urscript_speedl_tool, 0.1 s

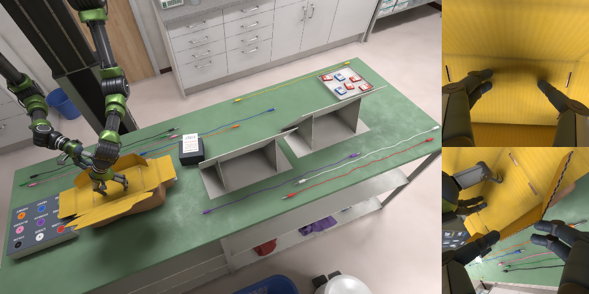R -655 921 601, 47 85 -24, -84 51 18, 47, tips 0 -32 130, 12 35 132, -12 30 131. L -562 974 507, 5 99 -12, -95 1 -31, 75, tips 0 46 145, 12 -45 147, -12 -46 145. Base. Camera 1078, -8 81 59, 100 9 0

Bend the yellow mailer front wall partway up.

speedl(in_tool([-0.004, 0.004, -0.008, 0.00, 0.00, 0.00]), a=5) # right
rq_move(159) # right
set_thumb([0.000, 0.000, 0.000]) # right
set_index([0.000, 0.000, 0.000]) # right
set_middle([0.000, 0.000, 0.000]) # right
speedl(in_tool([0.000, 0.000, 0.000, 0.00, 0.00, 0.00]), a=5) # left
rq_move(104) # left
set_thumb([0.000, 0.000, 0.000]) # left
set_index([0.000, 0.000, 0.000]) # left
set_middle([0.000, 0.000, 0.000]) # left
set_base([0.000, 0.000, 0.00])
